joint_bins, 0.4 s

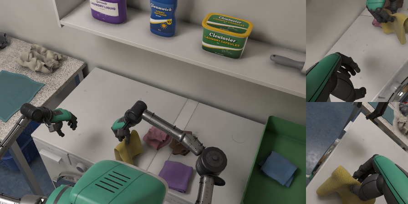R joints 113 8 -81 81 98 -76 -1, 483 134 977, -5 -19 -98, 25 95 -19, 5, tips 15 32 125, 21 52 126, 3 51 125, -13 47 122, -27 49 109. L joints 98 98 -62 115 107 -73 -11, 450 377 1006, 1 -1 -100, -87 50 -1, 38, tips 15 -20 125, 21 -73 125, 4 -73 125, -13 -73 122, -27 -75 110. Torso joints 160. Base. Camera -271 -184 2066, 67 17 -72, 25 -97 0

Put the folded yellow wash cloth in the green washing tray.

141 159 141 154 135 118 148 0 128 129 128 128 128 128 128 128 128 128 128 128 128 128 128 128 128 128 128 128 129 128 100 128 128 128 128 128 128 128 128 128 128 128 128 128 128 128 129 128 128 128
